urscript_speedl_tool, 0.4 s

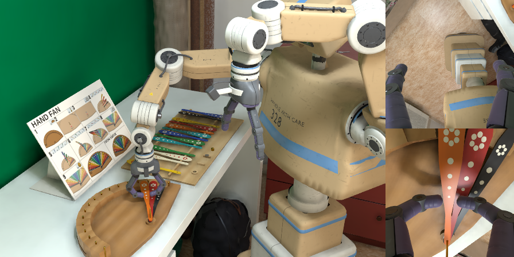R -153 920 1294, 0 100 0, 98 0 19, 18, tips 0 -18 130, 0 17 130. L 108 510 938, 0 100 0, -44 0 90, 126, tips 0 75 146, 0 -74 147. Base. Camera 1678, 0 46 89, 100 0 0

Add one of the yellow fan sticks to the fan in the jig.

speedl(in_tool([0.125, 0.062, -0.050, 0.00, 0.00, -0.23]), a=5) # right
rq_move(218) # right
set_thumb([0.000, 0.000, 0.000]) # right
set_index([0.000, 0.000, 0.000]) # right
speedl(in_tool([0.000, 0.000, 0.000, 0.00, 0.00, 0.00]), a=5) # left
rq_move(0) # left
set_thumb([0.000, 0.000, 0.000]) # left
set_index([0.000, 0.000, 0.000]) # left
set_base([0.000, 0.000, 0.000])
